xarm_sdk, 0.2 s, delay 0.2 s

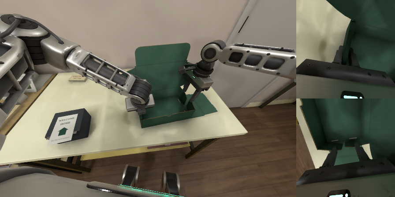R 474 -138 87, -3 10 -99, 90 43 1, 56. L 395 92 30, 34 13 -93, 35 -94 0, 19. Base. Head 8 49. Camera 114 12 438, 65 9 -75, 14 -99 0
right.set_servo_cartesian([473.9, -137.7, 87.0, 179.1, -5.9, 115.7])
right.set_gripper_position(436)
left.set_servo_cartesian([394.7, 92.1, 30.4, 179.9, -21.2, 20.7])
left.set_gripper_position(145)
base.move(0.0, 0.0, 0.0)
head.move(8.0, 48.8)

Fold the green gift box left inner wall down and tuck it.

right.set_servo_cartesian([471.4, -138.9, 72.1, 180.1, -6.1, 115.6])
right.set_gripper_position(445)
left.set_servo_cartesian([395.7, 99.2, 24.5, 180.1, -21.7, 20.5])
left.set_gripper_position(0)
base.move(0.1, 0.0, 0.0)
